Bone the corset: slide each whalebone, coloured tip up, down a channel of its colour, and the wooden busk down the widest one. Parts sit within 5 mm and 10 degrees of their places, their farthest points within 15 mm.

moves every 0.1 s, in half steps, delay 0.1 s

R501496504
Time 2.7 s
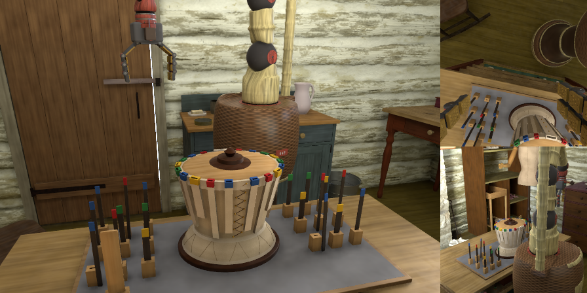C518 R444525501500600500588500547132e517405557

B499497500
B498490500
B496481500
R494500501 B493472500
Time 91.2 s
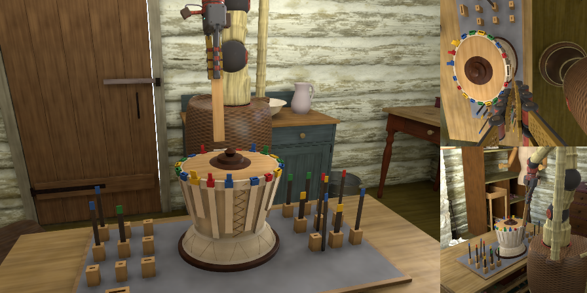C518 R498516475504599484478517596004e515401577

hold
hold
hold
R498498500
R499500496
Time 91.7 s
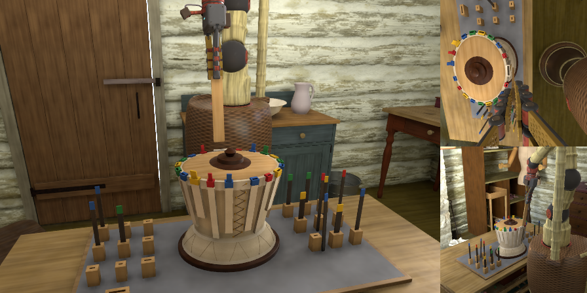C518 R498516474504599484478517596004e514401577

R501502494
R501504492
R501502492
R501502494
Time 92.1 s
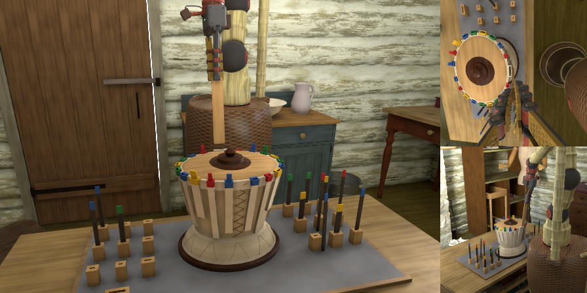C518 R498517473504599484478517596004e514401575

R501502494498500502500
R501502494
R501502494
R501504494
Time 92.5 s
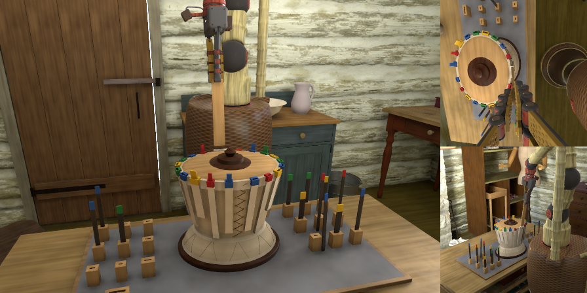C518 R499518471503598483478517596004e514401573

R501508496
R500508498
R500508500
R500508500
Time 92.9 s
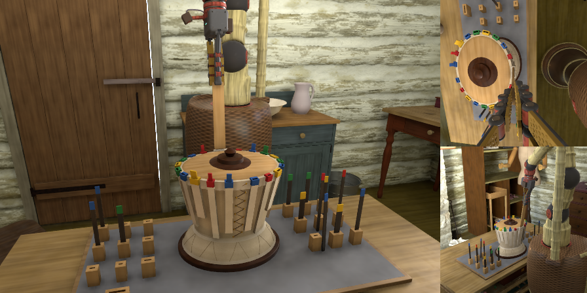C518 R499520469503599483478517596004e513402571

R500508502
R500506500
R500504500
hold
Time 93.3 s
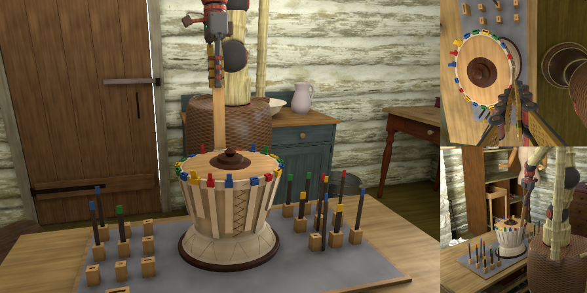C518 R499522469503598483478517596004e513402569

R498502502
hold
hold
R498510500
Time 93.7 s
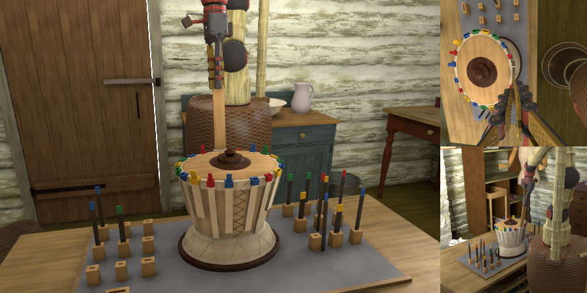C518 R499522469504598483478517596004e513402569

R498526498
R501550494
R501568492
R502578490
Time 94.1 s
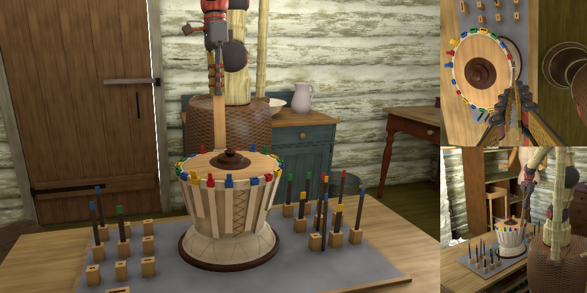C518 R500529468503598483478517596004e512402566

R502580490
R502578490
R501578492
R501578492
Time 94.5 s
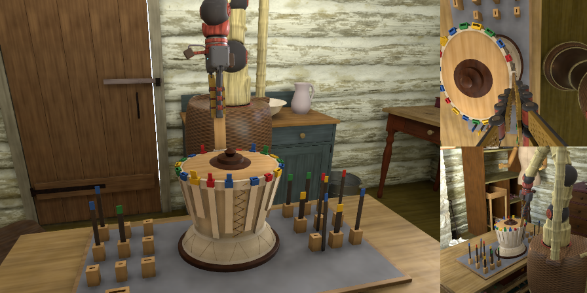C518 R500545465503599483478517596004e510405554

R502578490
R501568492
R501552496
R500532498
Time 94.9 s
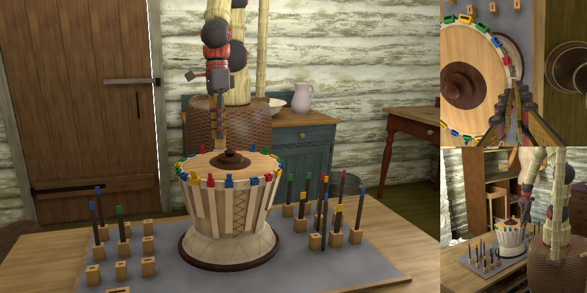C518 R501559463503599483478517596004e509410541

R500516500
R500508502
R500506502
R500506502
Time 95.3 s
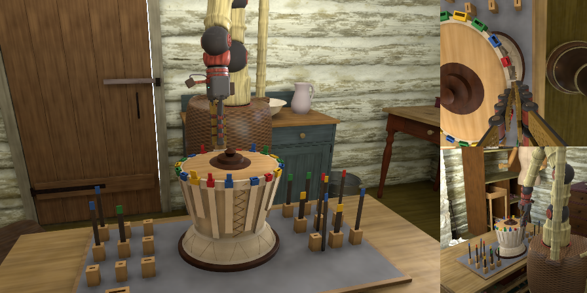C518 R501563462503598483478517596004e508412537

R500504502
hold
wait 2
R500504502
R500508502
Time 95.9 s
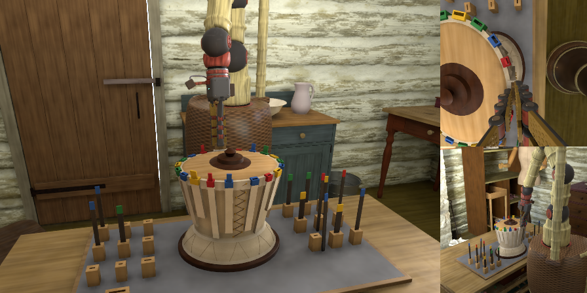C518 R501563462503598483478517596004e508412536

R500498502
hold
hold
hold
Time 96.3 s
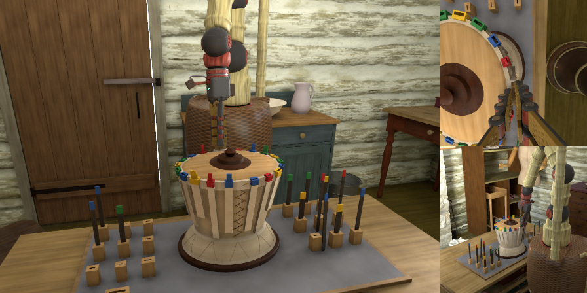C518 R501563462503599483478517596004e508412536

R499498504
hold
R499498504500500500511
hold
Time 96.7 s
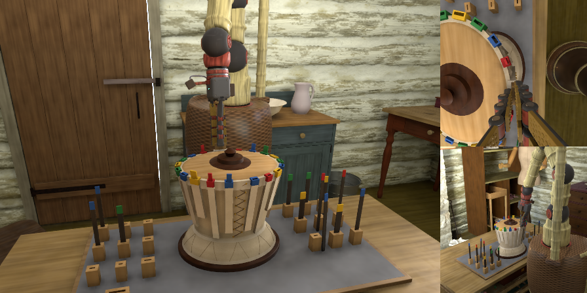C518 R501563462503598483478517596004e508412537

R499496504
hold
hold
hold
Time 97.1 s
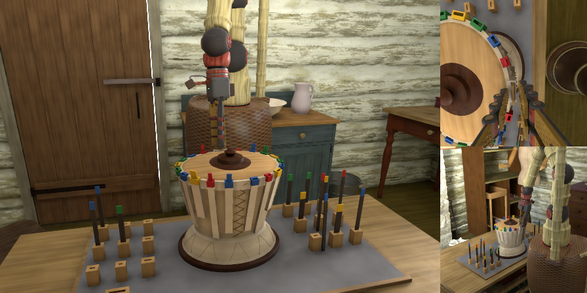C518 R501563462503599483478517596017e508412537

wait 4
R500494502500500500505
R499484504
R499472506
R498458510
R496450510
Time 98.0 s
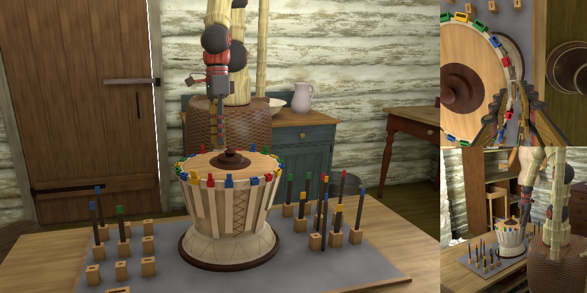C518 R501561462503599483478517596022e508411539

R485462503
R468480494502500500500
R442496484506500501500
R417498473506500501500
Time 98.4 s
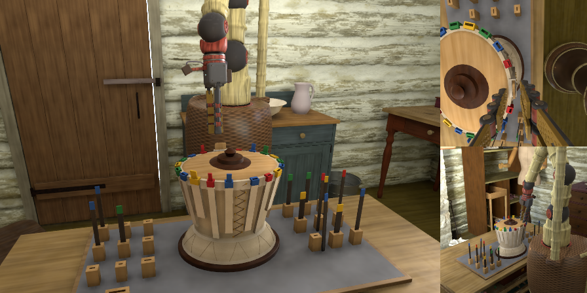C518 R498553463503599483478517596022e508409544

R402500470506500501500
R395498471
R395500473504500503500
R397504474506500503500
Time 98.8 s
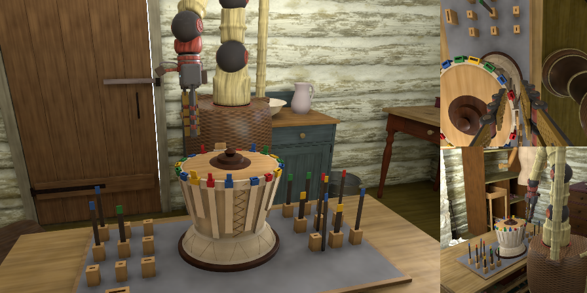C518 R479554457504599488478513597022e501411535

R401514472506500503500
R402522470506500503500
R402528470505500505500
R403532473505500505500
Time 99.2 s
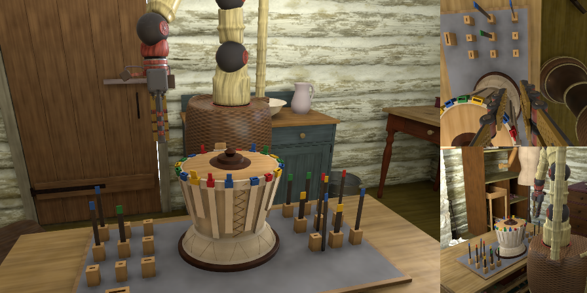C518 R457557450503600492477509597022e490417525

R405534475504502503500
R405534475504502503500
R403534473504500503500
R406534471506500503500
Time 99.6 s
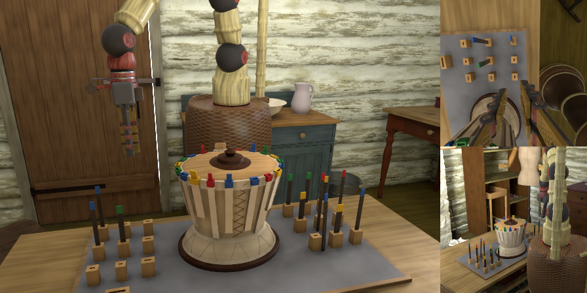C518 R437564444502600496478504597022e478427514

R413534475
R425532479503500505500
R453530490
R480526497
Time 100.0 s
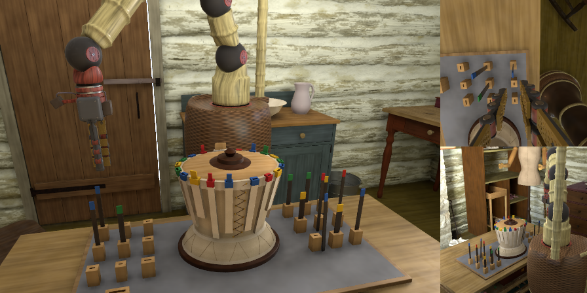C518 R418572439501600500478500597022e467438506

R498514502
R502504502
hold
hold
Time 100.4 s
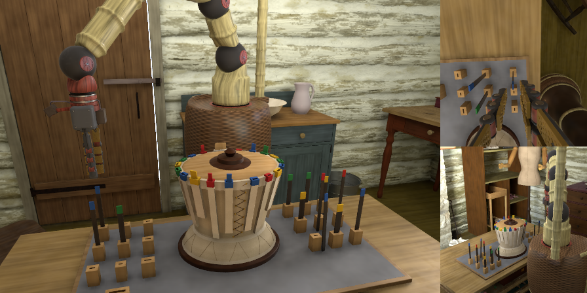C518 R416576438500600500478500597022e464441504

hold
hold
R503494505
hold
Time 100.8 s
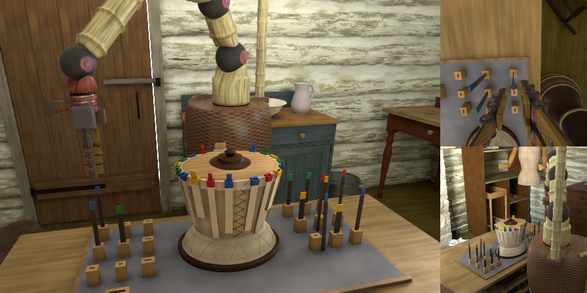C518 R415576438500600500478500597022e465441504

hold
hold
hold
R501506504500500500491
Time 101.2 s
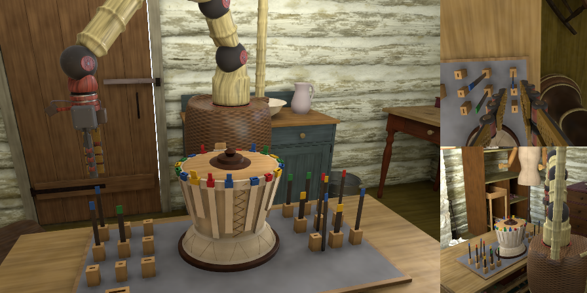C518 R416576438500600500478500597022e465441504

R501514504
R499530504
R498538502
R500538502
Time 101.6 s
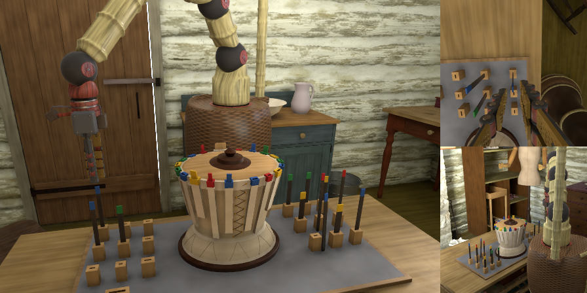C518 R416581438500600500478500597021e464443503

R502528502500500500482
R502514502
hold
hold
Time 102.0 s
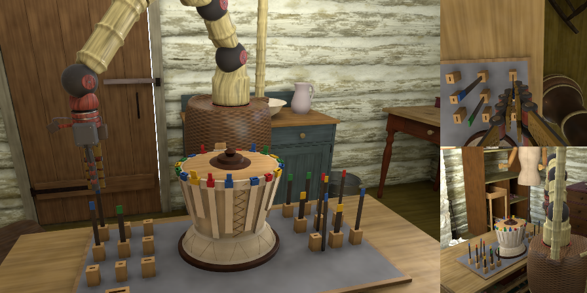C518 R415587438500600501478500597002e462447500

R501498504
hold
hold
R500496502
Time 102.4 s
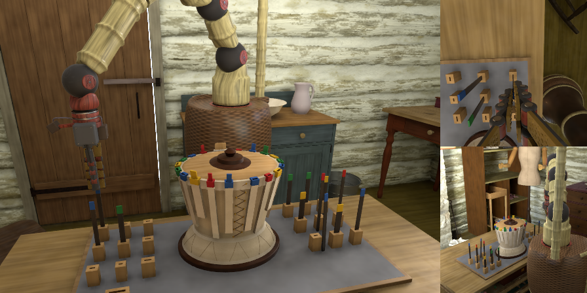C518 R415587438500600500478500597001e462447501

R500492502
R500476502
R501460504
R501446504
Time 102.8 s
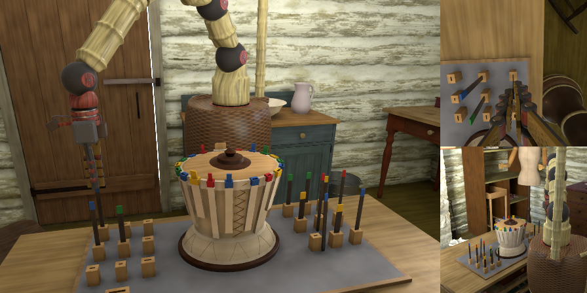C518 R415584437500600500478500597001e462447501

R503438505
R508424499500504498500
R517414495502510498500
R535412486503520496500
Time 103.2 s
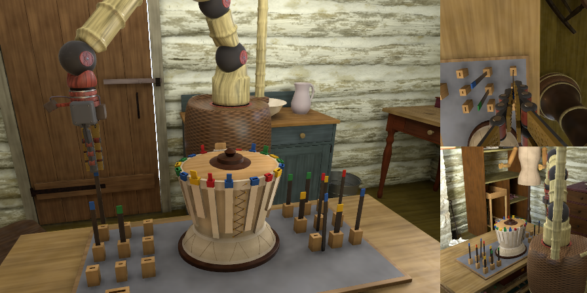C518 R417569437501600500481500598001e467437506

R552416479505530495500
R563418475505536495500
R563416475505538495500
R565418477505538495500
